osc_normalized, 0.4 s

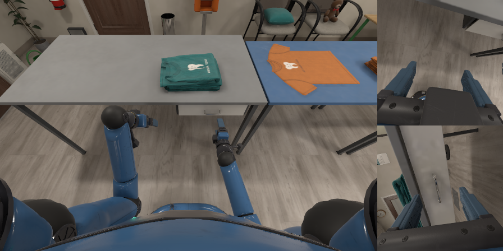R 569 -167 708, 97 0 -25, -25 0 -97, 74. L 495 199 840, 49 -13 -86, -3 -99 13, 92. Base. Head 0 56. Camera 101 0 1410, 56 0 -83, 0 -100 0

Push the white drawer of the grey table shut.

[-0.235, -0.112, 0.035, 0.004, -0.002, 0.003, -0.93, 0.000, 0.000, 0.000, 0.000, 0.000, 0.000, -0.97, 0.000, 0.000, 0.000, 0.000, 0.000]
